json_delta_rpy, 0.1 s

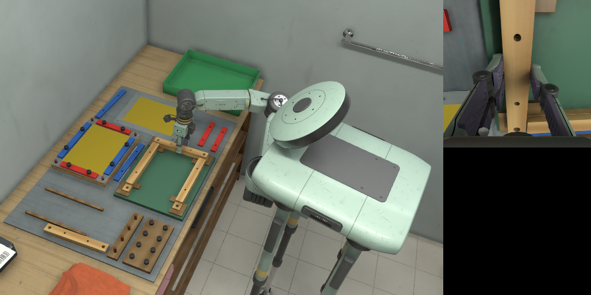R 641 -109 60, 1 6 -100, -18 98 6, 29. Base. Camera -70 1006 1457, 29 -63 -72, -85 -51 10

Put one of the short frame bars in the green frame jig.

{"arm": {"position": {"x": 0.1, "y": 0.6, "z": -2.1}, "rotation": {"roll": -0.7, "pitch": -0.2, "yaw": 0.2}, "grip": 0.15}}
